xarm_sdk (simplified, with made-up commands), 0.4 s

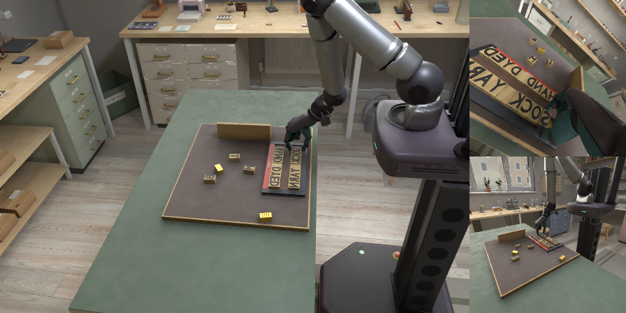R 379 -128 50, 0 0 -100, 100 1 0, 18, tips 15 24 124, 15 70 125, 7 45 63, -10 43 56, -22 41 51. Base. Camera 336 1000 901, 18 -77 -62, -98 -18 -7
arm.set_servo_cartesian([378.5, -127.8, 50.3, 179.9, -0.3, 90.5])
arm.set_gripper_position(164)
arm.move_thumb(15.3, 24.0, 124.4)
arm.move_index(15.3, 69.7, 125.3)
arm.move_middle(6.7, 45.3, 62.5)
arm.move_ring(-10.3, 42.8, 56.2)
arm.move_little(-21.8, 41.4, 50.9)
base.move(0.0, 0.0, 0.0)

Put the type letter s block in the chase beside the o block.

arm.set_servo_cartesian([378.1, -127.5, 50.1, 179.9, -0.3, 90.5])
arm.set_gripper_position(216)
arm.move_thumb(15.4, 19.2, 124.6)
arm.move_index(15.3, 74.5, 125.6)
arm.move_middle(6.7, 44.4, 63.0)
arm.move_ring(-10.7, 42.3, 56.0)
arm.move_little(-21.1, 40.6, 51.4)
base.move(-0.1, -0.1, 0.0)
